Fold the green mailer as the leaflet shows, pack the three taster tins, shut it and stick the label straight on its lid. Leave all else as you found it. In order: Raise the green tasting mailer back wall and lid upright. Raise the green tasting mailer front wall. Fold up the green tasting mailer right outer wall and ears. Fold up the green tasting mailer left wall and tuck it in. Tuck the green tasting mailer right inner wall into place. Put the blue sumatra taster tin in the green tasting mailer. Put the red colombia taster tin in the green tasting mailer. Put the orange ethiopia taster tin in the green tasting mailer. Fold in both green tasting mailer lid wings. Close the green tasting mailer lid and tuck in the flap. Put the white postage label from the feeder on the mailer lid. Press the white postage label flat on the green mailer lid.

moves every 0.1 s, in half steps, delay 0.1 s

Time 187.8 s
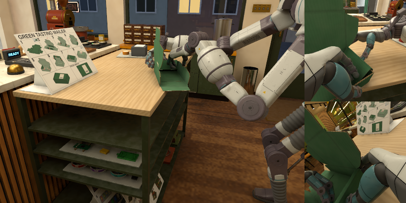C523 R512583605539548421409504458077t520515655i530612656m506614655e626564650 L539583590513585552597499476024t521465654i530421655m506420654e611603476

Rt502495499 L495500502t501490498i500506499m500503499
Rt501496499m500498499 L492500503t502483495i499510497m500504498
Rt501496499 Lt502480494i500511496m500505498
Lt502484495i500507497
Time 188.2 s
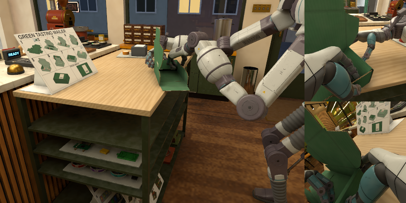C523 R512583605539548421409504458082t520510654i529613655m506613654e626564650 L538583591514585552597499476011t522458652i530429653m506424653e611603476

Rt501497500i500497500 Li500503499m500503499
Lt501490497
Rt501498500i501497500 Lt501491498m500501500
Rt501498500 Lt501492498i500502500
Rm500500501 Lt500493498i500501500m500500501
Ri500497500 Lt500495499
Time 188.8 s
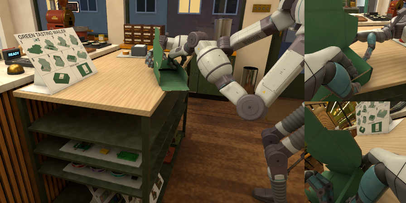C523 R512583605538548421409504458087t521506653i530615655m506613654e626564650 L538583591514585552597499476005t522455652i530432652m506427652e611603476

L496500500499496502500t500497499i500501500
Rm500499500 L494504499495488502500t500499500i500500499
L493508501492482503500t500499500i500499500
L494512508490480502500t500499499m500499499e494496517
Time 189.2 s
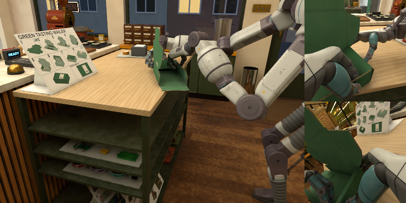C523 R512583605538548421409504458088t521506653i529615654m506614655e626564650 L537584590510586550598500481007t522458652i530433651m506428653e611603477

L495518515488482501500t500497499m500500499e481490511
L495518520488484501500m500499500e472484511
L495516520488484501500t500498499i500496501m500497500e473484513
L494510521490484502500t500498499i500494501e473482518
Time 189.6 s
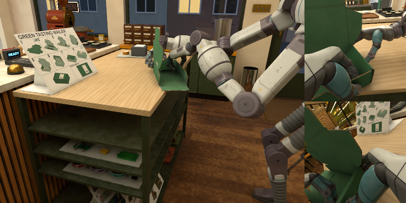C523 R512584605538548421409504458089t521506653i529615654m506614655e626564650 L536587593504589545600499493011t522461653i530432652m506427652e608601480

L496506521488486501500t500497498i500493501m500497500e472480520
L496504521488488501500e468478520
L497500519491490500500t501495498i500496500e468476515
L496498516493492501500t502494498e470478512
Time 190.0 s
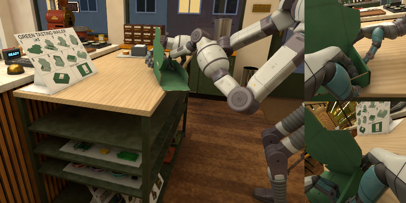C523 R512583605539548421409504458089t521505653i529615654m506614655e626564650 L536588596500592539600500502018t521463652i530426652m506424652e603597483

L497494514496496500500e472478506
L497496510t503493499e473480500
L496496507t501499501i500493503m500497502e479484496
Lt501497500i500496502m500498501
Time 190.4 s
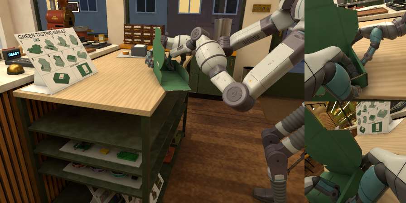C523 R512583605539548421409504458089t520505653i529615654m506614655e626563650 L536587599499593536600499505019t520463652i529425652m506423652e597593484

L498498504t502495499i500498501m500499501
Lt502496499
hold
Lt501497500i500499500
L498498504t501498500
L499496506
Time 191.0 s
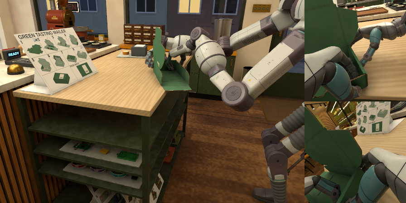C523 R512583605539548421409504458089t520505653i529615654m506614655e626564650 L535587599499593536600499505022t520464653i529421654m506422654e596592484

L498496508
L498496508
Li501499501
L498498504
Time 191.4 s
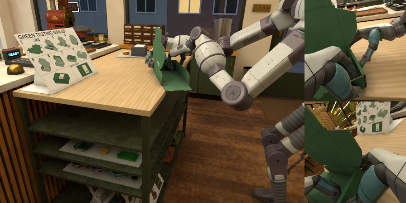C523 R512583605539548421409504458089t520504653i529615654m506614655e626564650 L535587600499593536600499505023t520465653i529421654m506422654e596592485

Lt501498500
Li500498500
Lt501498500
Lm500499501
Lt501499500
hold
L497502501
L497504501
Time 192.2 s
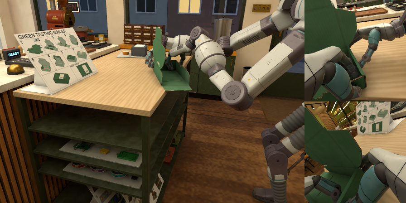C523 R512583605539548421410504458089t520504653i530614654m506613655e626564650 L535587600499593536600499505024t520466653i529421654m506421655e596592485

L499506502
R499498497504498493500 L499508502
R495492497509492482500
R492484498514490476500
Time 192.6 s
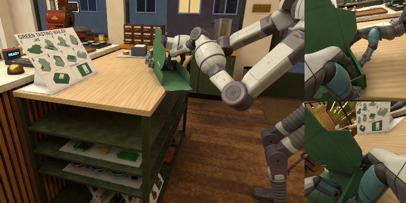C523 R512583605542548423410508457089t520504653i530614654m506613655e625563650 L535587601499593536600499505025t521466653i529421654m506421655e596592485

R494486499514494476500 L498502499
R496488498514498478500
R498490499513500479500
R500486496514504480500
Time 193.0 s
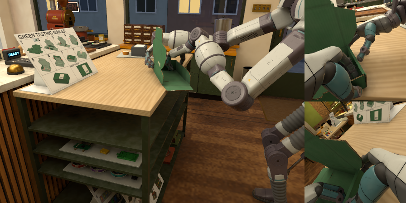C523 R512580605552546429415527455088t521505653i529613654m506615655e618555648 L535588601499593536600499505025t522466654i529420654m506421655e596593485

R502486492517512479500t500497500i500501500m500499500e505480521
R505488491517518484500t500493500i500506500m500502500
R509492491513522493500t500493500i500507500m500503500
R510502494504518504500t500495500i500504500m500503500
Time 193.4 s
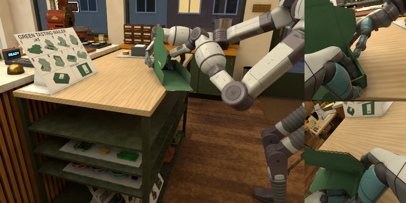C523 R512578603552548429415541466096t521500653i530616655m506618655e618550651 L535587601499593537600499505026t522467654i529420654m506421655e596592485

R508506497496510516500 L498504499
R506508501494504521500m500499500 L499504497
R505510503491502522500
R505508503494502517500m500498500
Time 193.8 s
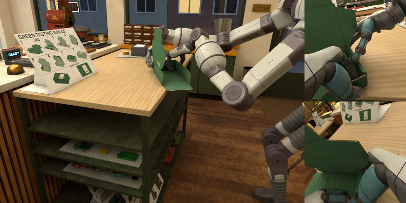C523 R513579603541552425409531472102t521497653i530619655m506621654e626556656 L535588600499593537600499505026t522466654i529419654m506421655e596593485

R504506500495502509500m501497500
hold
Rm501497500
Rt497500500m500496500
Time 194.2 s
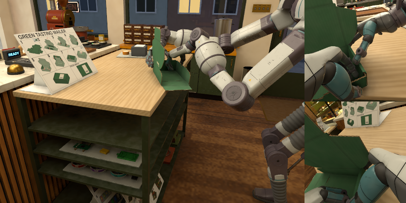C523 R513580603538552424407525472102t523497654i530619655m506621654e629560657 L535588600499593536600499505026t522466654i529419654m506421655e596593485

hold
Rt496501499
Rm500496500 L499500502499500497500e493494501
L493498501501496485500e470476501
Rt495501500 L486494502501492471500e460464509
Rt495502500m500496501 L482490500503494463500e456460511
